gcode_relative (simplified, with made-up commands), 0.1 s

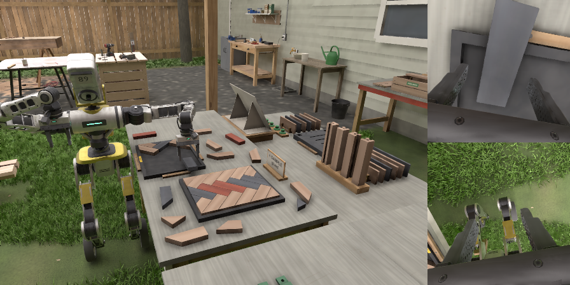R 382 -131 237, 0 0 -100, 0 -100 0, 60. L 362 435 58, 13 0 -99, -5 -100 0, 83. Base. Camera 1682 95 749, -86 31 -41, 34 94 -1

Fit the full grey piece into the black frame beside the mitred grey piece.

T2 G91 G1 X1.0 Y-0.2 Z-5.4 A0.1 B0.2 C0.0 S76.9
